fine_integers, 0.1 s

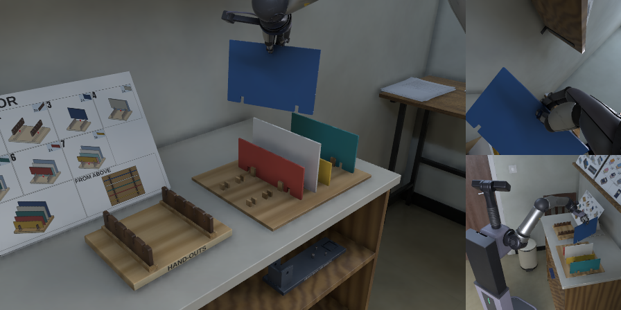R 477 -440 319, 6 -40 -92, -32 -88 36, 0, tips 16 44 99, 20 56 106, 6 55 106, -8 34 55. Base. Camera 506 524 524, 5 -90 -44, -100 -6 0
47699,-43994,31894,27071,-4299,1726,0,1583,4431,9928,1975,5639,10591,588,5513,10562,-826,3375,5536,0,0,0

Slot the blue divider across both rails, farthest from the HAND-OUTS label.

52543,-39358,31955,27394,-1446,2279,0,1652,5179,9507,1909,5076,10462,560,5041,10387,-827,3386,5624,-3,-1,0
